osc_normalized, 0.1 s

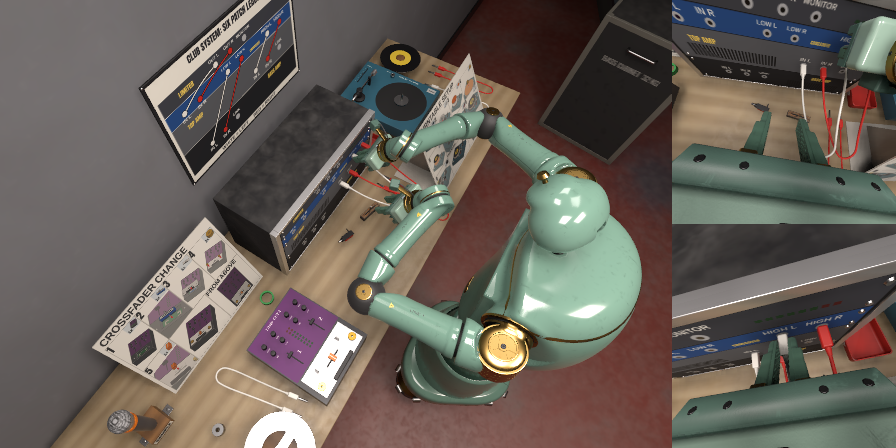R 633 -147 214, 69 0 -73, -1 -100 -1, 13. L 474 -24 237, 65 -6 -76, -10 -99 -1, 36. Base. Camera 264 568 1298, 25 -39 -89, -84 -54 0

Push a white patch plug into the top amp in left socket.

[0.000, 0.000, 0.000, 0.000, 0.000, 0.000, 1.00, 0.000, 0.000, 0.000, 0.000, 0.000, 0.000, 0.35, 0.000, 0.000, 0.000]
